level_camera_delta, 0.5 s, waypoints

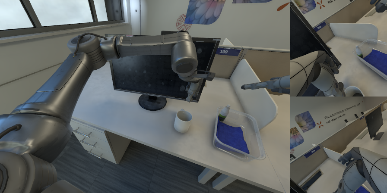R 388 187 313, -19 50 84, 98 3 20, 104, tips 9 -10 133, 25 112 135, 7 113 135, -11 113 131. L 222 317 397, 9 99 -8, -66 -1 -75, 14, tips 16 -29 122, 18 -73 123, 7 -47 80, -11 -43 71. Camera 507, 0 61 79, 100 0 0

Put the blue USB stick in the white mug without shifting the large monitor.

done
